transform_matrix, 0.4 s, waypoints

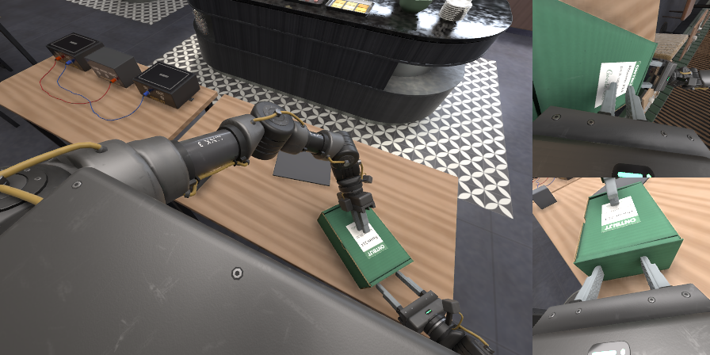R 329 -275 61, 55 69 -48, 78 -62 0, 66. L 438 -153 105, -49 -61 -62, -38 -49 78, 17. Base. Head 26 58. Camera 111 31 749, 48 23 -85, 44 -90 0
right matrix: 0.299 0.781 0.549 0.329 0.374 -0.625 0.686 -0.275 0.878 0.000 -0.479 0.061; gripper: 0.066
left matrix: 0.783 -0.383 -0.490 0.438 -0.622 -0.488 -0.613 -0.153 -0.004 0.784 -0.620 0.105; gripper: 0.017
base: 0.000 0.000 0.000
head: 0.453 1.014

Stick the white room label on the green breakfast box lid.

right matrix: 0.296 0.783 0.547 0.332 0.372 -0.622 0.689 -0.273 0.880 0.000 -0.475 0.061
left matrix: 0.781 -0.379 -0.496 0.405 -0.625 -0.484 -0.613 -0.195 -0.008 0.789 -0.615 0.101
